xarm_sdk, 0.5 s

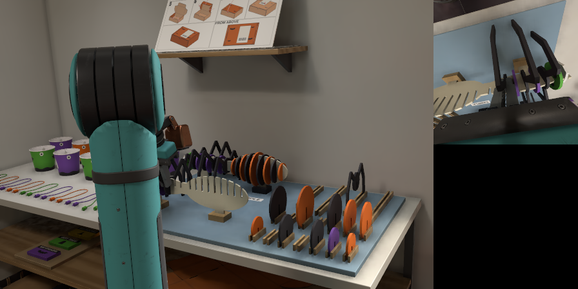R 566 383 100, 31 2 -95, -3 100 1, 4. Camera -346 -433 475, 80 56 -22, 56 -83 -6
arm.set_servo_cartesian([565.6, 382.8, 100.2, 179.7, 18.0, -178.2])
arm.set_gripper_position(34)

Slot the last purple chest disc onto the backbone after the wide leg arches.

arm.set_servo_cartesian([565.7, 381.3, 99.8, 180.2, 17.9, -178.6])
arm.set_gripper_position(150)
